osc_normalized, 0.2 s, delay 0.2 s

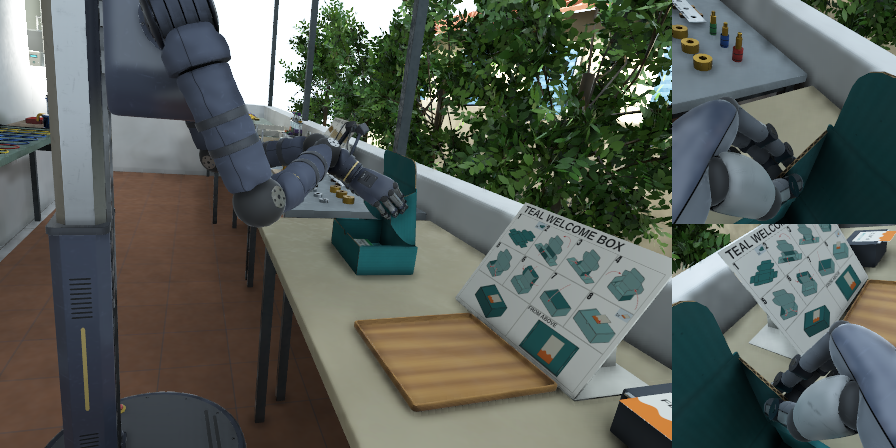R 590 -107 981, 76 16 -63, 23 -97 3, 0, tips 17 40 124, 21 55 127, 4 52 124, -12 48 121, -28 49 109. L 609 105 980, 72 -28 -63, -39 -92 -4, 0, tips 16 -40 124, 21 -57 126, 4 -52 124, -13 -47 121, -27 -50 109. Base. Camera 36 -1048 1234, 37 89 -28, 93 -35 11

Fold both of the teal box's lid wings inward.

[-0.094, 0.000, -0.108, -0.021, -0.124, 0.027, 1.00, -0.008, -0.005, 0.000, 0.000, 0.000, 0.000, 0.000, 0.000, 0.000, 0.000, 0.000, 0.000, 0.000, 0.000, 0.000, -0.090, 0.015, -0.111, -0.002, -0.125, -0.017, 0.99, -0.007, 0.005, 0.003, 0.000, 0.000, 0.000, 0.000, 0.000, 0.000, 0.000, 0.000, 0.000, 0.000, 0.000, 0.000, 0.000, 0.000, 0.000]
